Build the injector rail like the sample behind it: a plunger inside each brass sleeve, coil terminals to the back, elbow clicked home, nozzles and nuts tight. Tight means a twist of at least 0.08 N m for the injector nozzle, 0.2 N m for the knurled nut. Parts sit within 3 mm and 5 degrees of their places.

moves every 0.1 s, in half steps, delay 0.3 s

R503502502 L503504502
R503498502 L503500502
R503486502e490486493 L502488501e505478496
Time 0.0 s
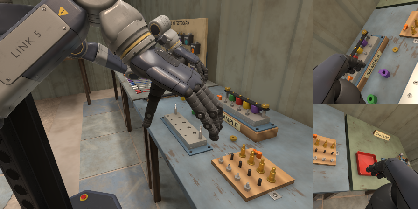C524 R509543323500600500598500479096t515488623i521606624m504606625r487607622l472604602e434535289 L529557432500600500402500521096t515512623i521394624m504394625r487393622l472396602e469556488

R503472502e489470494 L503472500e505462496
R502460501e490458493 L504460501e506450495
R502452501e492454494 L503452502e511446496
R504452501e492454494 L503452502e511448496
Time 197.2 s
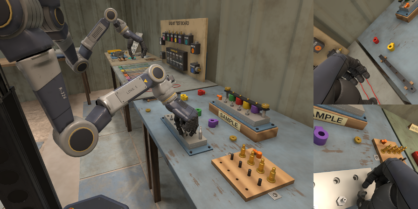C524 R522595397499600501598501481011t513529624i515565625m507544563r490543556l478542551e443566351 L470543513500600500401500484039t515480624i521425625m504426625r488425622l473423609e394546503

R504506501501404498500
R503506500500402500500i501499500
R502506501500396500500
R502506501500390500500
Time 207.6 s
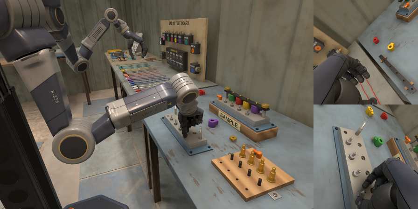C524 R522595398500600500533500594010t515529625i515565625m506544574r490540566l479539560e451565346 L470543514500600500401500484039t515480624i521425625m504426625r488425622l473423609e393546503

Rt500506500
Rt500506500i500495500
Rt500507500i501494500
Ri501495500
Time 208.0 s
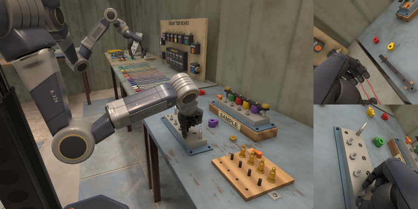C524 R522595398500600500533500594008t515530625i515563626m506544574r490540566l479539560e451565346 L470543513500600500401500484039t515480624i521425625m504426625r488425622l473423609e393546503

Rt500502499
Rt501510496i501493497r500500499l500500499
R504508501t502518493i503485494m500500497r500500497l500500498
Rt503526490i504478490l501500497
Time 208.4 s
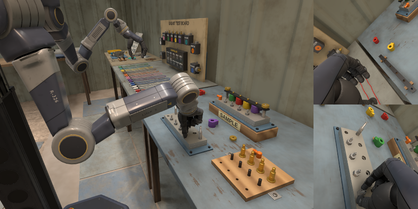C524 R522594398500600500533500594003t515533626i516559626m506544574r490540566l479539560e452564346 L470543513500600500401500484039t515480624i521425625m504426625r488425622l473423609e394546503

Rm500500497r500500497
R504506501500518500500m500500497r500500497l501501497
R504506501500542500500m500500497
R506506499501556498500m500500497r500500497l500500498
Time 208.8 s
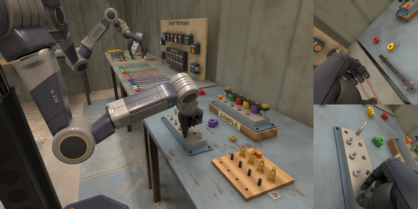C524 R522595398499600500533500594001t515534625i516557625m506544572r490540563l479539557e451565346 L470543513500600500401500484039t515480624i521425625m504426625r488425622l473423609e394546503

R507506498501560498500m500500497r500500497l500500498
R508506496500562500500
R508506496500562500500t509524491m500500497r500501497l500501498
R508506496500544500500
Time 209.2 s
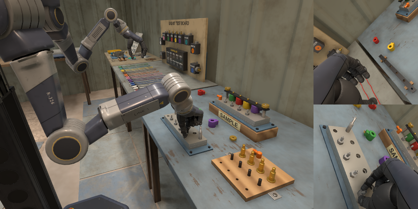C524 R522595398500600500560500580001t511535624i516557625m506544568r490540560l479539555e443566348 L470543514500600500401500484039t515480624i521425625m504426625r488425622l473423609e393546503

R508506496500520500500t512524491i503480491m500500497l500501498
hold
Rt513525491m500501498r500501499l500501499
Rt511522492i501481492
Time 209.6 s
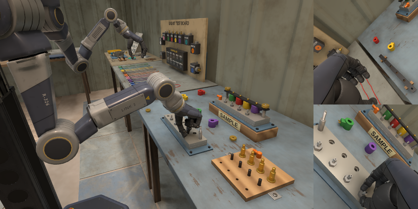C524 R522595398499600500584500554000t509535624i517556625m506544565r490541557l479540552e439567349 L470543514500600500401500484039t515480624i521425625m504426625r488425622l473423609e394546503

Rt505510497i500492497
R506506499500498500500t499500500i499500500m500499501r500499501l500499500
R506506499500494500500t500498500i500502500
R504506498500492500500t500497500i500503500
R504506498500492500500t501497500i500504500
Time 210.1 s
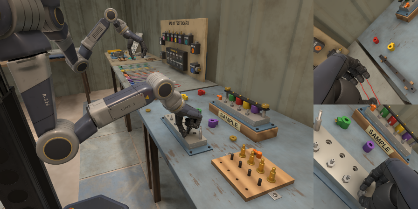C524 R522595398499600500584500554002t510534624i519557625m506545563r490542556l478541551e439567349 L470543514500600500401500484039t515480624i521425625m504426625r488425622l473423609e394546503

R504506501500492500500t503494500i499508500m500500503r500500502l500500502
R504504501500494500500t504496500i498509500m500500506r500500504l501499503
Ri497510501m500499507r500499504
Rt503500500i496507501m500500506r500500506l501499505
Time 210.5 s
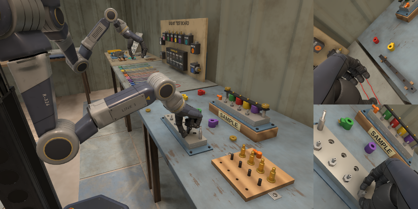C524 R522595398499600500581500558006t510531624i519559625m506544564r490541557l478540551e440567349 L470543513500600500401500484039t515480624i521425625m504426625r488425622l473423609e394546503

Rm500500504
R503506500t501501500i497503500m500501503r499500504l500500505
R503506500500482500500t501504499i500497499m500500502
R503506500500458500500t501511498i502489498m500500499r500500499l500501500
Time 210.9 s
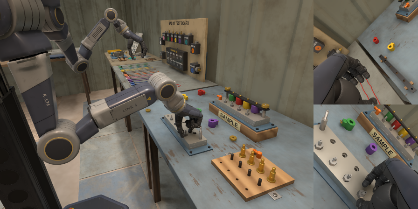C524 R522595398500600500580500560013t514528624i515569625m506543572r491540563l479539556e440567349 L470543513500600500401500484039t515480624i521425625m504426625r488425622l473423609e394546503

R504508501500444500500t502519494i503480494m500500497r500500497l500501498
R507508500500442500500t503526490i505474490m500500497l501500497
R506504502502458501500t500495501i499506502m500500499r500500499l501500500
Rt498493502i498509503m500500503r500500503l500500503
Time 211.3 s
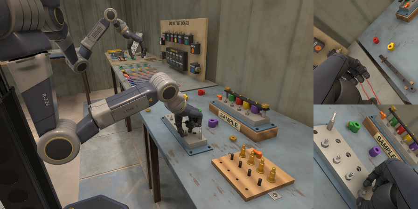C524 R522595398500600500567500574006t515533623i516564624m506543573r490540565l479539559e443566349 L470543513500600500401500484039t515480624i521425625m504426625r488425622l473423609e394546503

R505504504500494500500t497498500i497504501r500500503l500500503
R504504501500498500500t499505499i500498499m500500499r500501499l500500499
Rt500502500i499500500r500500497
Rt501507499i501495499r500500497
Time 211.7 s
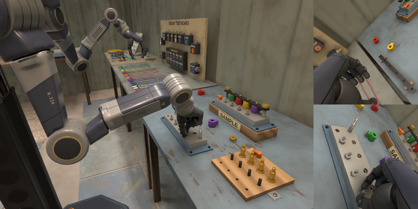C524 R522595398500600500547500588008t516531624i516564625m507543572r490540565l479539559e447566348 L470543513500600500401500484039t515480624i521425625m504426625r488425622l473423609e394546503

Rt501513496i501489497m500500498r500501498l500501498
Rt502521492i503481493m500500497r500500497l500500498
Rm500500497l501501498
Rt502520493m500500497r500500497l501501498
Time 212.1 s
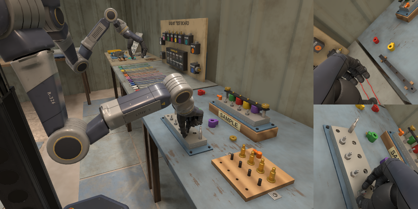C524 R522595398500600500547500588004t515533624i516561624m507543571r490540563l479539557e447566348 L470543513500600500401500484039t515480624i521425625m504426625r488425622l473423609e393546503

Ri503485494m500500497r500501497l501501498
R504504501500518500500m500500497l500500498
R504506501500542500500t502520492m500500497r500501498l500500498
R504506501500556500500
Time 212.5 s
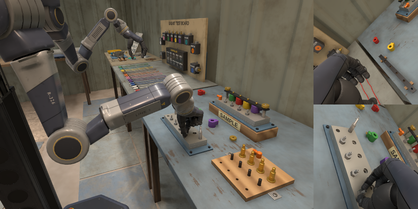C524 R522595397500600500547500588001t515535624i516558623m507543567r490541560l479541554e447566348 L470543513500600500401500484039t515480624i521425625m504426625r488425622l473423609e394546503

R506506499500560500500
R508506499500562500500t506520493m500501499r499501499l500501499
R507504498500562500500
R507504498501544498500
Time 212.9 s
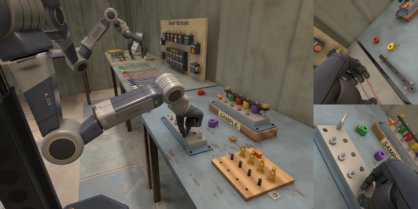C524 R522595397500600500572500570000t512535623i517558624m507543564r490542557l479541552e440567349 L470543513500600500401500484039t515480624i521425625m504426625r488425622l473423609e393546503

Rt511520493m500501499r500501499
R507506498500504500500
hold
Rt510519493i501488495
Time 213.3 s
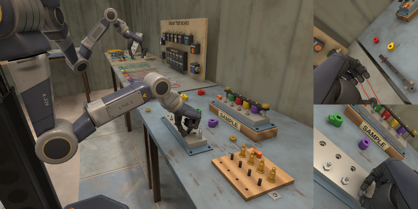C524 R522595398500600501592500540001t509535623i518557623m507544563r490542557l478542551e437567350 L470543514500600500401500484039t515480624i521425625m504426625r488425622l473423609e394546503

R502506504t502509497i500495498
R501506506500496500500t497499500i500501501
R501506506500494500500t497498500i500503501
R502506504499492502500t499497500i501504501
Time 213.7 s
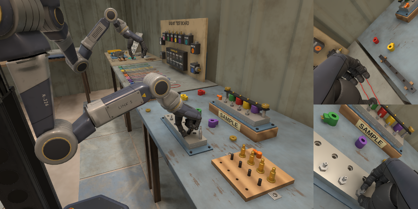C524 R523595396500600501592500539001t514535624i517556623m507545562r490543556l478542551e438567350 L470543513500600500401500484039t515480624i521425625m504426625r488425622l473423609e394546503

R502506504499490502500i501503500
R503504502500490500500
Rt501499500i500499500
R503504500500496500500i500498500
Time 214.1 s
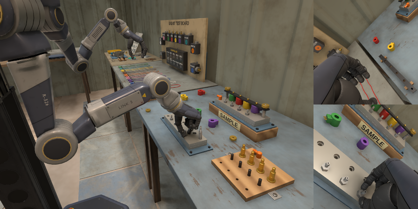C524 R522595397500600500590500543006t510532624i518560624m507545562r490543556l478542551e438567350 L470543514500600500401500484039t515480624i521425625m504426625r488425622l473423609e394546503

hold
hold
R502498501
R502492501502498501500
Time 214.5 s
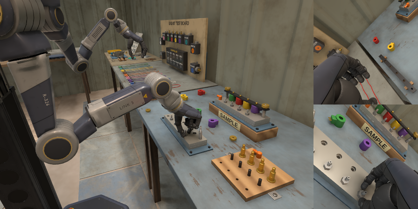C524 R522595398500600500588500547007t511531624i518559624m507545562r490543556l478542551e438567350 L470543514500600500401500484039t515480624i521425625m504426625r488425622l473423609e393546503

R503494500502480501500i500499499
R504500498500458500500t501498500i499502500m500499504r500499502l500499501
R504506501500430500500t502497500i498505501m500498507r500498506l500499503
R504510501500412500500t503498501i498506502m500499508r500499505l500499503
